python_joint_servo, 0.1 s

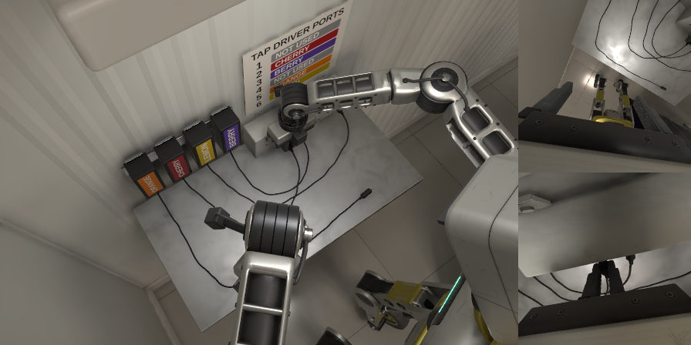R joints 97 25 -110 68 -78 77 -122, 553 -165 56, 0 0 -100, -30 -95 0, 14. L joints 138 38 -107 101 -51 98 -120, 374 152 325, 0 0 -100, 0 -100 0, 110. Torso joints 428. Base. Camera 314 254 967, 25 -31 -92, -78 -63 0
right.servo_j([1.688, 0.438, -1.919, 1.187, -1.359, 1.340, -2.129])
right.gripper.move(0.014)
left.servo_j([2.413, 0.660, -1.860, 1.756, -0.887, 1.707, -2.094])
left.gripper.move(0.110)
torso.move(0.428)
base.move(0.000, 0.000, 0.000)

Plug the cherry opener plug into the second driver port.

right.servo_j([1.680, 0.424, -1.914, 1.143, -1.355, 1.346, -2.166])
right.gripper.move(0.000)
